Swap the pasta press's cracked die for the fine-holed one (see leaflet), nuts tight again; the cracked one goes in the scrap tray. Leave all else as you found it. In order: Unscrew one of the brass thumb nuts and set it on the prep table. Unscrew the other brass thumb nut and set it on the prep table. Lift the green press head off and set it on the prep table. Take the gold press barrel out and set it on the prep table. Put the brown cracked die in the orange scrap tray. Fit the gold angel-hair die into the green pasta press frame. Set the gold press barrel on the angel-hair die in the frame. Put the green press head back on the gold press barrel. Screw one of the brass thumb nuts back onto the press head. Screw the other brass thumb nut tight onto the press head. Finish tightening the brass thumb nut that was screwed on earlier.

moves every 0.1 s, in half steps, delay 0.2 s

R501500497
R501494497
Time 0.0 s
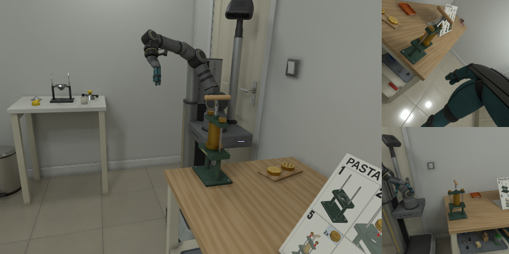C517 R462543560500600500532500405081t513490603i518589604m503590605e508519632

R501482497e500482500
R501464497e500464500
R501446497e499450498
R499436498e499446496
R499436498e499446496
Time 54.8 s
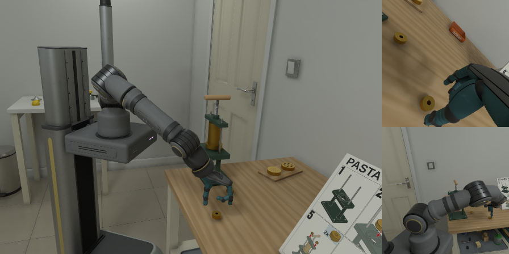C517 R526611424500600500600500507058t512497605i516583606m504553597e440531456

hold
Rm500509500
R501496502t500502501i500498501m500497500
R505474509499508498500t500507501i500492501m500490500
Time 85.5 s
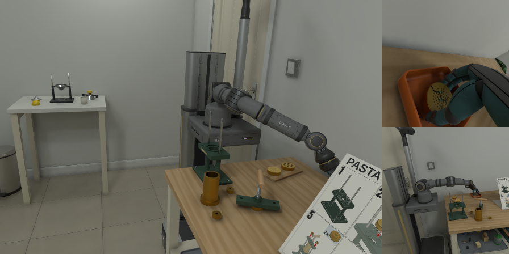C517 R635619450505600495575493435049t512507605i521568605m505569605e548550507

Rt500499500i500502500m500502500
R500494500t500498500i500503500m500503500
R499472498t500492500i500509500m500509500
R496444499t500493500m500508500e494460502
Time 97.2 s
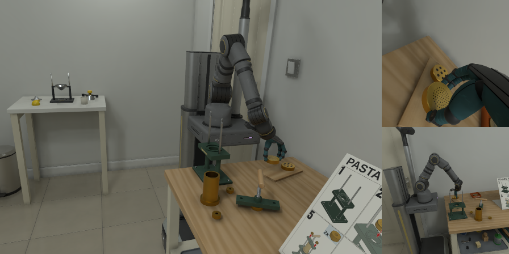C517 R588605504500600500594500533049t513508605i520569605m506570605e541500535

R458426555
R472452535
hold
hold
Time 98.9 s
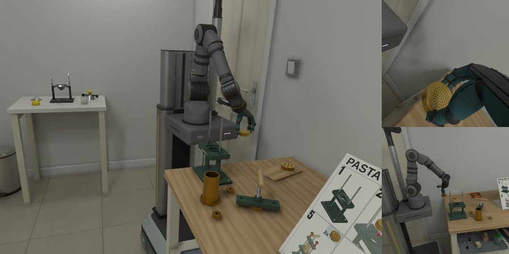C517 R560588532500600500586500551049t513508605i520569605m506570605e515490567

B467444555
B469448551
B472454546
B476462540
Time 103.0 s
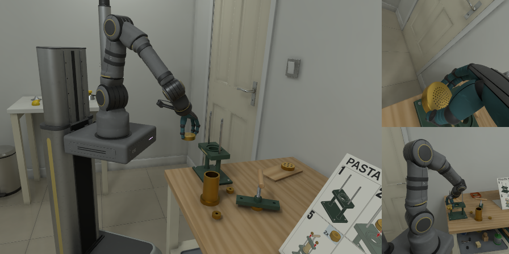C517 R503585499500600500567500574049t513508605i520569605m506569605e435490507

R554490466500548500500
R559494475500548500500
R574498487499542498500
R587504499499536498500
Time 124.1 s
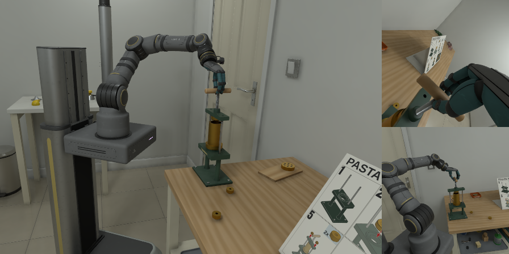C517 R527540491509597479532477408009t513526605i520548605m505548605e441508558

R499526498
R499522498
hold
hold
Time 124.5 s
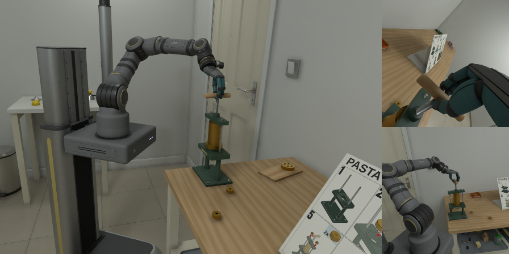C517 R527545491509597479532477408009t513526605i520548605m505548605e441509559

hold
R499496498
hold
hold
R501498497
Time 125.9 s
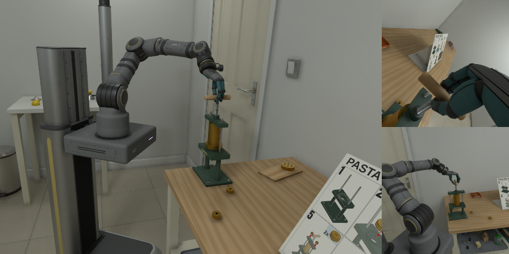C517 R527546491509597479533477408015t513524604i520551605m505551605e441509559

R499436496t500490500m500512500
R499430496
R499446496
Ri500501500
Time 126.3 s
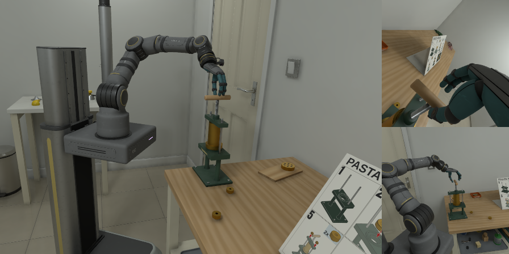C517 R527540491509597479532477408042t512512605i520566605m506566605e441508558

hold
hold
hold
hold
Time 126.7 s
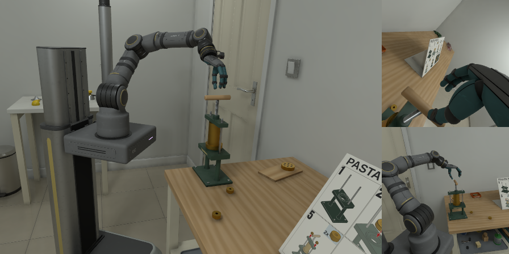C517 R527534491509597479532477408044t512511604i520567605m506568605e441507556

Rt500499500i499503500m500498499
Rt500493501i497509501m499486492
Rt500485500i495516500m499475479
Rt500482499i494517498m500474466
Rt500486498i496512498m499485470
Ri498506498m500495481
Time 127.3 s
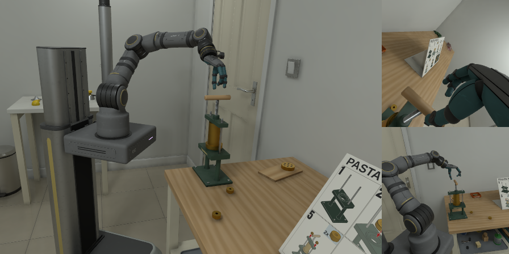C517 R527534491509597479532477408051t512501605i517580606m505547590e441507556

Ri499502499m501498494
Rm501499495
hold
hold
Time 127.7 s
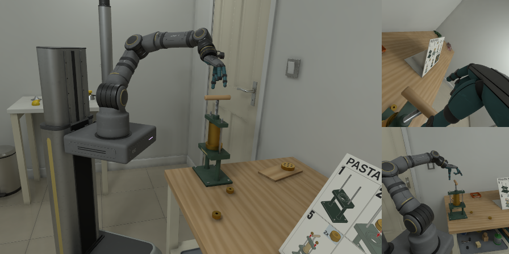C517 R527534491509597479532477408060t512490603i513589604m505537565e441507556

hold
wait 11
R501500472503492501500t500510501i499488502
R500504445503482501500t500515501i499483502
R498512410504470505500t500514501i500484501
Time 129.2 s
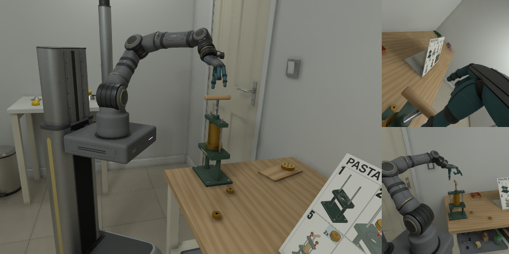C517 R527534491509597479533477408060t512490603i513588604m505537562e441507556

R496522387504462505500t500510500i500495500
R495538377503456508500i500497500
R492552380505454507500t500505500i500495500
R491570389505452507500t500501500i500498500
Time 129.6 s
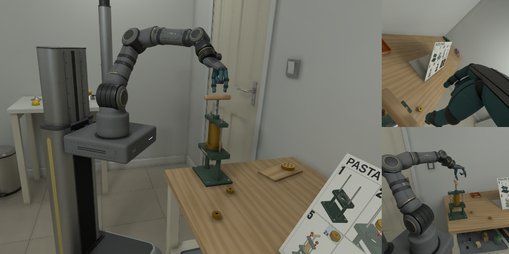C517 R527536477509598483548480414035t512507605i513572605m505537562e440500549

R488582398505454507500t500506500i500494500
R490584417504458505500t500499500i500502500
R490576436503464503500i500502500
R492566448501468502500
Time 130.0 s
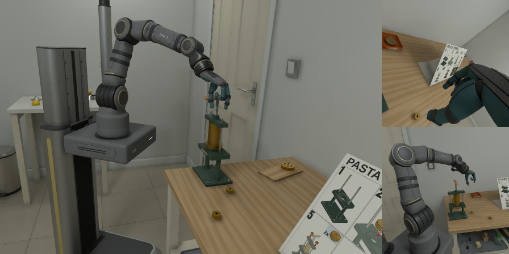C517 R525548460508599488569486429028t513511605i513567605m505537562e438492529

R494566451501470502500
R495576449501468504500e547512464
R495588443504466505500e562520459
R497600437504462505500e568528440
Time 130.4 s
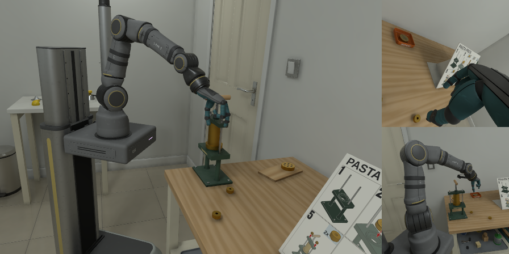C517 R524560451508599490581488443032t512508605i513570605m505537562e438490515

R500612432504458505500
R503618431504454505500
R508624432506452504500
R510624433506452504500
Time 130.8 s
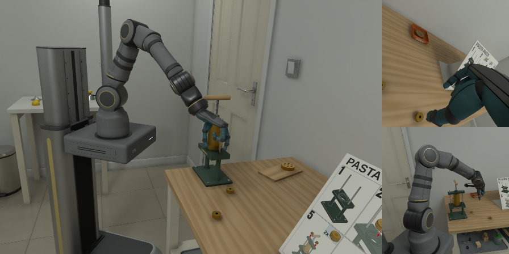C517 R523576442505600494592493461032t512508605i513570605m505537562e449494507

R511626435506452504500
R512626437504452505500
R510622439504454505500
R507608453504464505500
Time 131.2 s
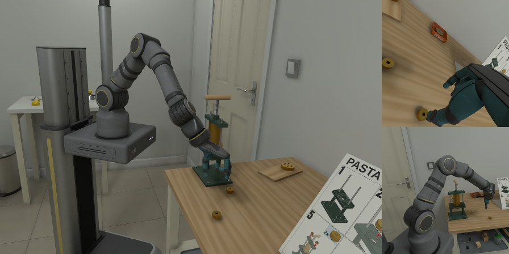C517 R525596431503600498599497486032t512508605i513570605m505537562e461506491

R503588467501476504500
R501556485501486502500
hold
hold
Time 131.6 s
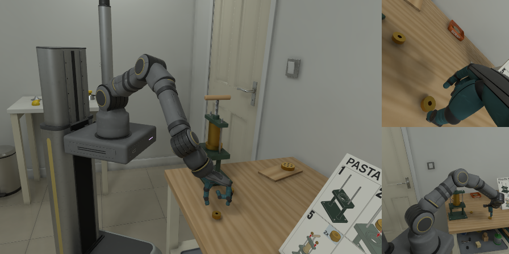C517 R526613424500600500600500505032t512508605i513570605m505537562e468522478

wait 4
R500500500
hold
hold
R500514500t500505500i500495500
R498528501
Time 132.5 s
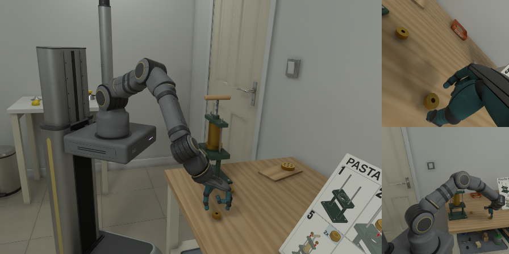C517 R526615424500600500600500507032t512508605i513570605m505537562e468525476

R498536501t500505500i500495500
R501534502t500504500i500495500e512522498
R501524502t500504500i500495500e508516499
Rt500504500i500494500
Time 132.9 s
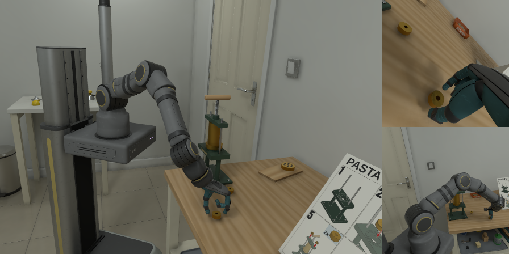C517 R526619424500600500600500507025t513513605i513565605m505537562e468527475

Rt500504500i500494500
Rt500505500i500494500
Rt500505500i500494500
R500500500t500505500i500498500
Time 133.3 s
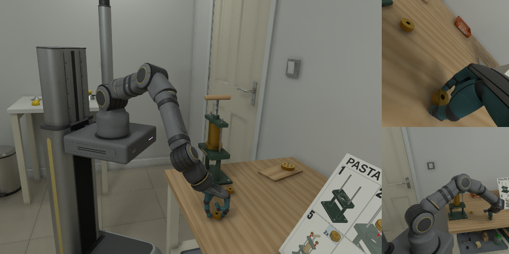C517 R526621424500600500600500507017t513518605i513558606m505537562e469529475

Rt501504499i501495499
Rt501510497i502489496m500500498
Rt501516495i502483494m500500497
hold
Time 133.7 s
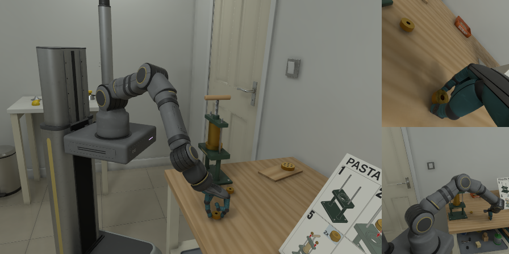C517 R526621424500600500600500507014t513520605i513556606m505537562e469529475

Rt501517496m500500497
Ri503484495
R499484503m500500497
R498456505
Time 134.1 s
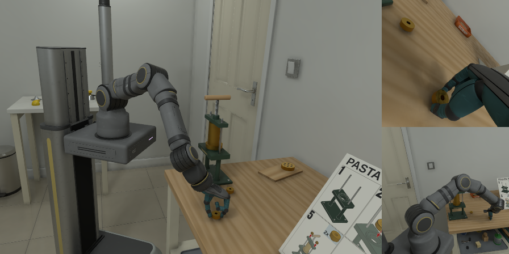C517 R526622424500600500600500507013t513520604i513555605m506537558e469529475

R489428523
R477408548500498500500m500500498
R463400576500496500500
R453400595
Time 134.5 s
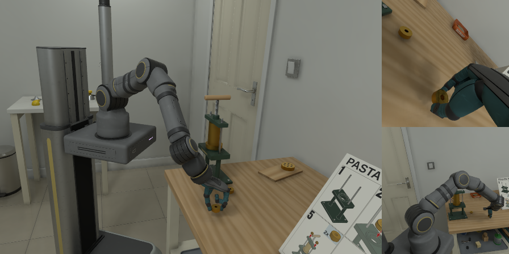C517 R525615426500600500600500507013t513521604i513555605m506537556e469525476

R448404605501494502500m500501498
R447406608
R445408610503494501500
R447408610
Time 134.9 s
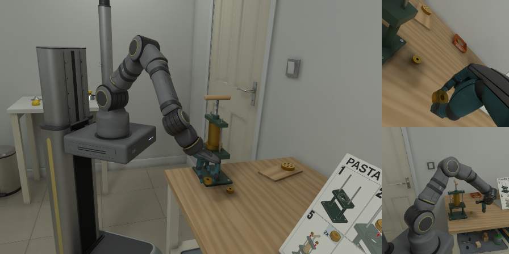C517 R518599440500600499600500509013t513521604i513555605m506537554e461508487

R447406610503494501500
R449404607
R450402606
R454400605
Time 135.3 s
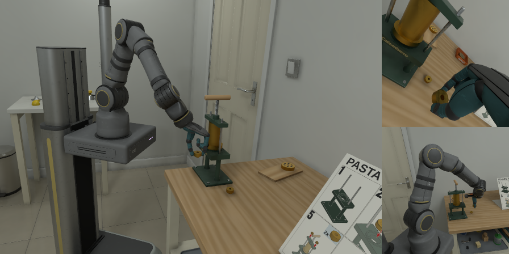C517 R510584458501600499599499512013t513521604i513555605m506538553e446494501

R458398604
R462394602501498502500
R474396602
R492398604
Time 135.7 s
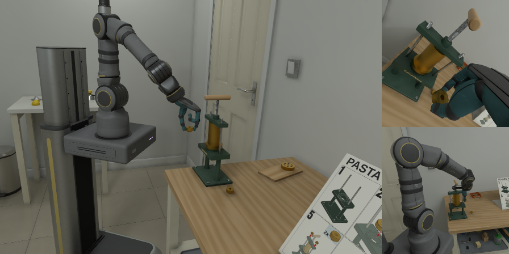C517 R502568475501600500599499512013t513521604i513555605m506538553e423489511

R525412601501498502500
R564432596
R596462585502496499500
R618492571502496499500
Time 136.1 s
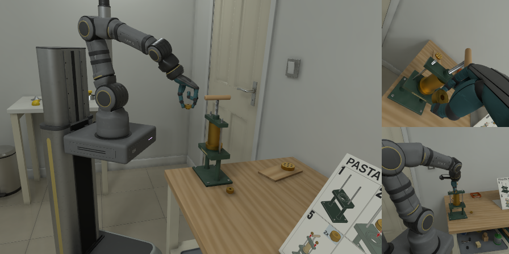C517 R502552491500600499599500513013t513521604i513555605m506538553e407491519

R610520553502496499500
R581544533t503516496
R548548515
R521534505
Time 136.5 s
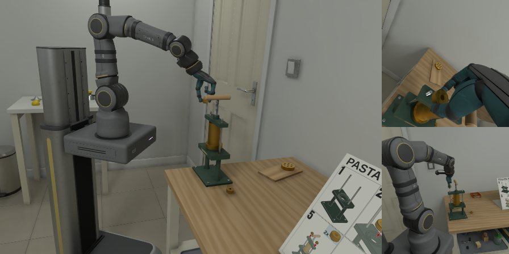C517 R519551502499600500599501515013t513521604i513555605m506538553e418489516

R509518501
hold
hold
Rt500516495
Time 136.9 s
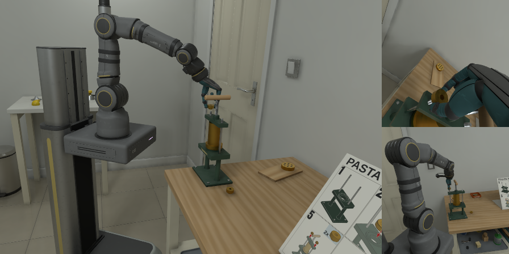C517 R523556504500600500599500516013t515520605i513555605m506538553e424489515

hold
hold
R501498497
hold
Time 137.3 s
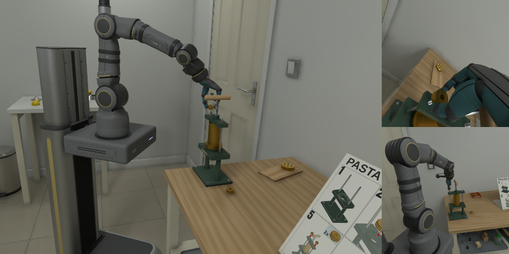C517 R523556504500600500599500516013t514521604i513555605m506538553e424489515

hold
R501500497
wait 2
R501506497
R501514497500498500500
R501518497
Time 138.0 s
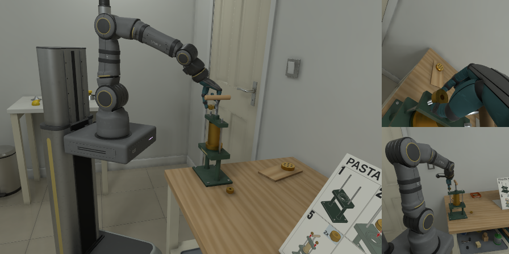C517 R523556504500600500599500516013t514521604i513555605m506538553e424489515

R501520497
R501518497
R502516499
R500510500
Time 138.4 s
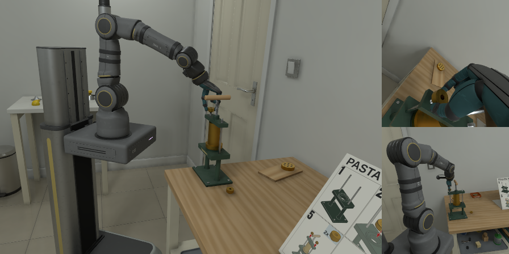C517 R523559504500600500599500516013t514521604i513555605m506538553e425489514

hold
hold
hold
Rt500508499i501491498
R501500497500498500500t500499500i500499500
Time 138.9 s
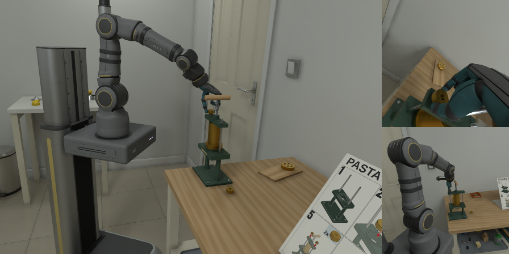C517 R523561504500600500599500516013t514521604i513555605m506538553e426489514

Ri500501500
R502502499500500500500t500499500i500501500
R511502507t500498500i500502500
R520504514t500497500i500503500
R529502522t500496500i500505500m500499503
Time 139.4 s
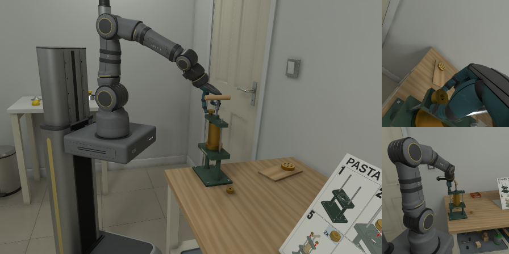C517 R523561504500600500599500517016t514518604i513557606m506538553e426489514

R532502525t500499500m500499506
R536502519m500499506
R539502508t500508500m500500505
R537502491t499511499m500500504
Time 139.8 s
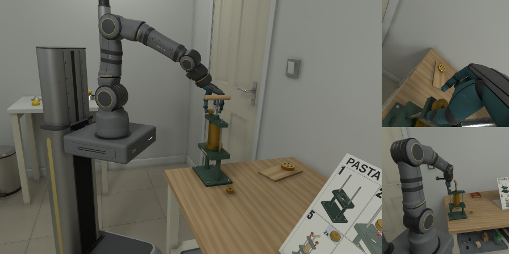C517 R527561507500600500599500517030t513507605i513562606m506537557e429489514

R532500476t497513499
R518500462t494512499
R506500456t491509499
R487500458t490503499
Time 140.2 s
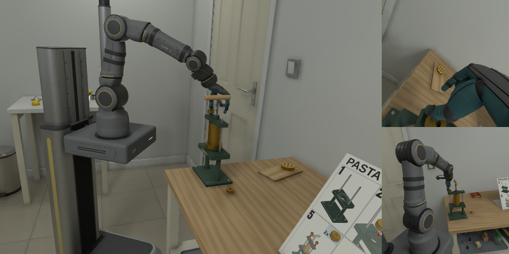C517 R532562507500600500599500516021t520516604i513562606m506536562e433489513

R474500469t491497500
R466500489t495494501
R464500506t499493501
R474500522t502494501
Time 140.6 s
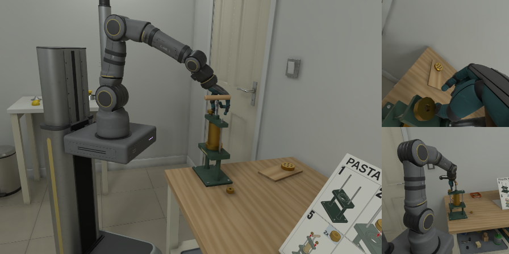C517 R530562501500600500599500516014t509522603i513562606m506536562e434489512

R484500533t504494501
R500500536t506495501
R514500535t509499501
R528500526t511504501
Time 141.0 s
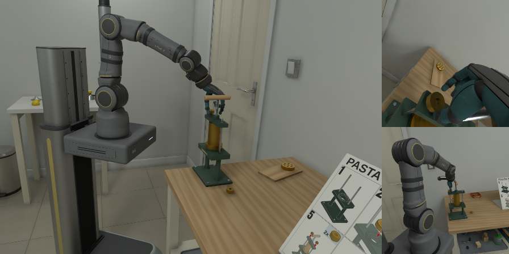C517 R526562504500600500599500517025t504512604i513562606m506536562e429489513

R539502514t511509500
R539502495t507513500
R533500480t501515499
R520500466t497513499
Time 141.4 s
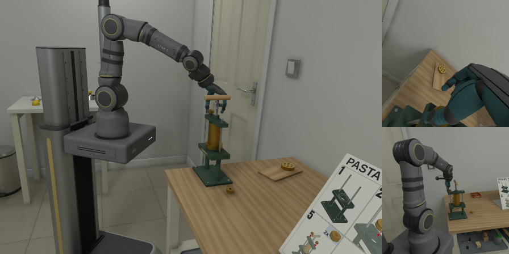C517 R529562508500600500599500517031t518506605i513562606m506536562e431489513

R504500458t495508499
R488502460t493503500
R474502469t491498500
R466502487t491493501
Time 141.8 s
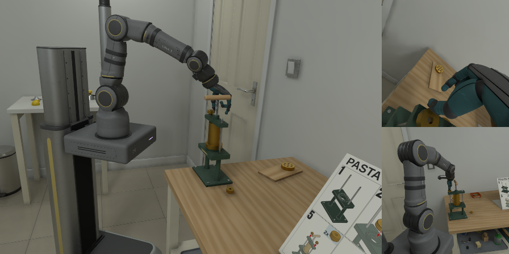C517 R532562504500600500599500516012t520525603i513562606m506536562e434490512

R463502504t493489502
R469502521t497487502
R480502533t501487502
R499500539t505490501
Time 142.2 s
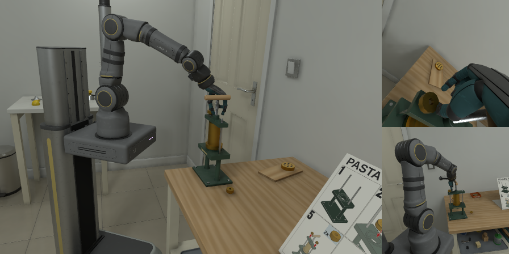C517 R528562501500600500599500516014t507523603i513562606m506536562e431489513

R513500538t508494501
R528500526t511500501
R536500513t510506501
R539500495t508511500
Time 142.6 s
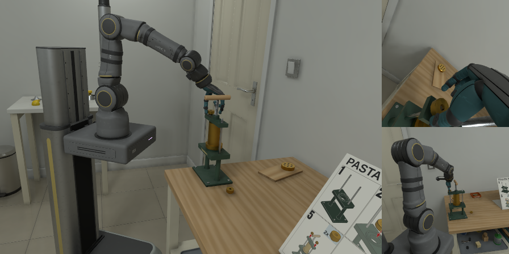C517 R527562507500600500599500517033t507504604i513562606m506536562e429489514

R533500480t503515500
R522500465t498516499
R506500456t495513499
R489502457
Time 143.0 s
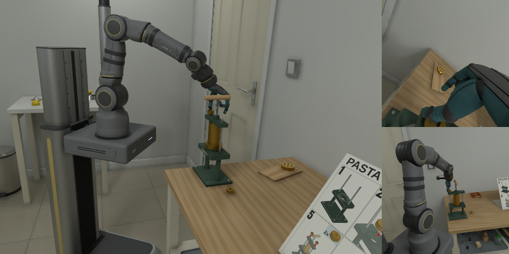C517 R532562507500600500599500517026t523510604i513562606m506536562e433489513

R474502467t491500500
R465504485t489494501
R461504503t490489502
R469504521t493486503
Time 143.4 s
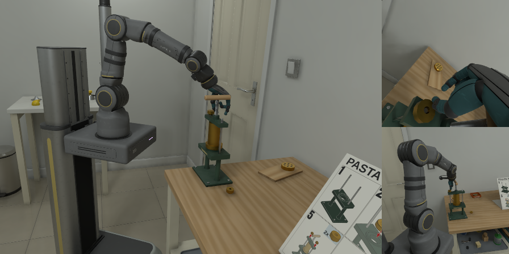C517 R531562501500600500599500516008t517529602i513562606m506536562e434489512

R480502534t498485502
R499500539t503488501
R513500536t508493501
R528500524t511499501
